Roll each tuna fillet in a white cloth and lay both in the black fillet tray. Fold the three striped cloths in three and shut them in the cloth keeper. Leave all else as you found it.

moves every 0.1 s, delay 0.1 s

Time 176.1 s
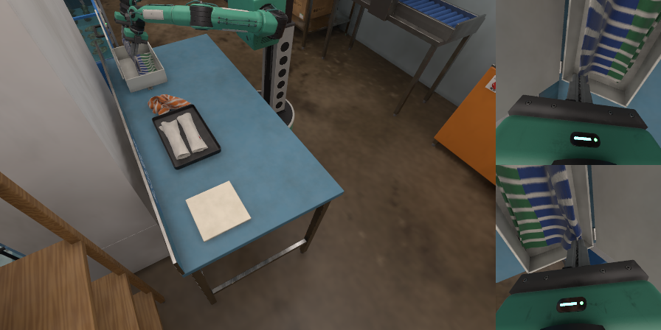C553 R318702641460589479421455458002e382653737 L345703593460589479579545542002e451640567

R488516492498500504500 L489516492498499504500
R488515493498500504500 L489515493499499504500e493514507
R489514493498500504500 L489514493498500503500e493512510
R489514493498500503500 L489515492498500503500
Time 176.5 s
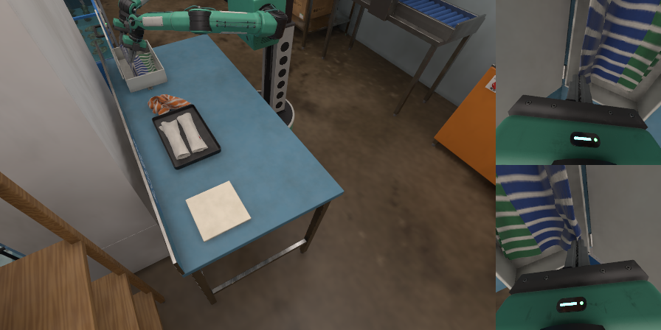C553 R312709638455586477424450459002e381657733 L339710590456586476576550541002e449645569

R490514493498500503500 L489515493499500503500
R490514493499500503500 L490514493499500503500
R491511494499500503500 L492512494
R494508496 L495508495499500502500
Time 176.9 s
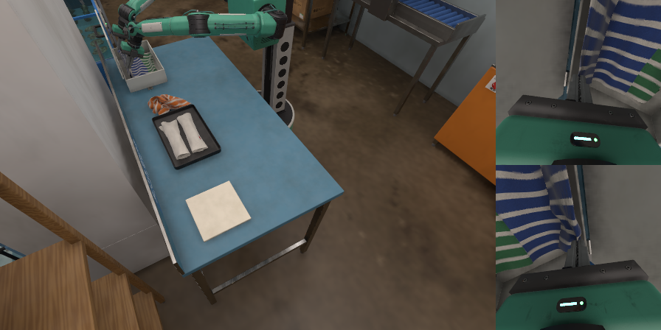C553 R307716635452584475426446461002e380661730 L333717587452584474574554540002e446650571

R497504497499500501500 L497505497
hold
R501499500 L501499500
hold
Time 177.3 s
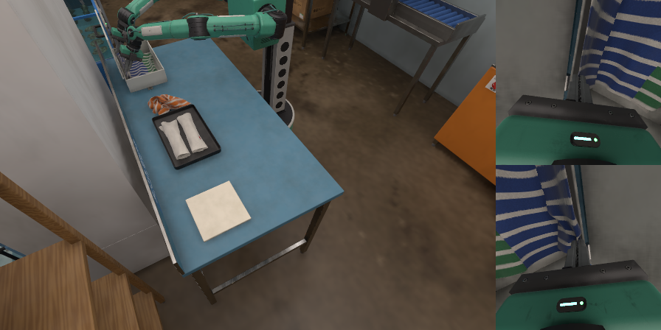C553 R304719634451583474427444461002e380663728 L331720586451583474573556539002e445653573

hold
hold
R503499501 L504500501
R506500502501500499500 L506500502500500499500
R508501503501500498500 L508501502501500498500
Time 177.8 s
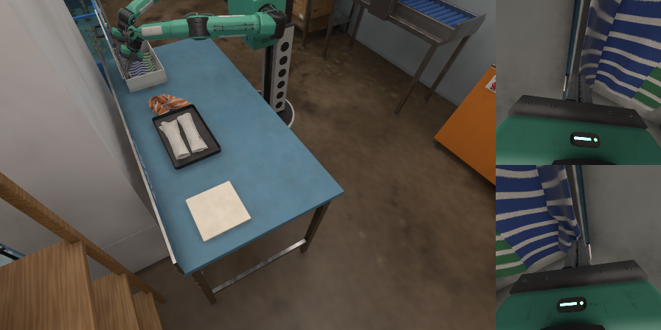C553 R305719635451583474427444461002e380663729 L332721586451583474573555539002e445653572

R509502504502500497500 L509502503502500497500
R509503504502500497500 L510503504502500497500
R510503504502500497500 L510504505502500497500
R511505505502500496500 L511505505502500496500
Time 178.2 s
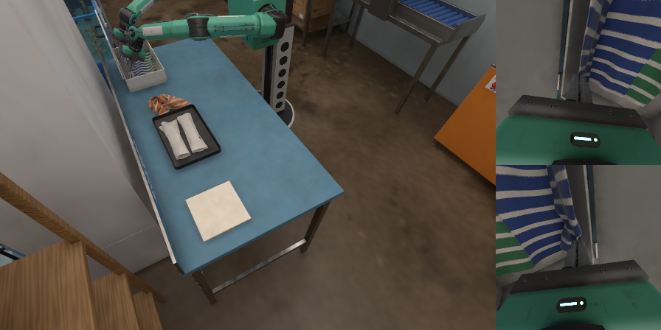C553 R308721636454586476424449460002e380663730 L335722588455586476576551540002e446653571

R511506506502500496500 L512506505502500496500
R511508506502500496500 L512508505502500496500
R512510506503500496500 L512510505502500496500
R512510506503500496500 L512510506503500496500e499504501
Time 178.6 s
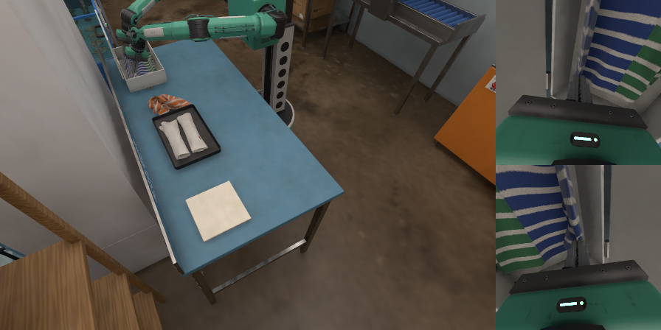C553 R312724639460589479421455458002e380664731 L339725590460589478579545542002e446654570

R512509505502500496500 L512509506503500496500
R512508506502500496500 L512508506502500495500
R512508506503500495500 L512508505502500495500
R511507505503500495500 L511507505503500496500
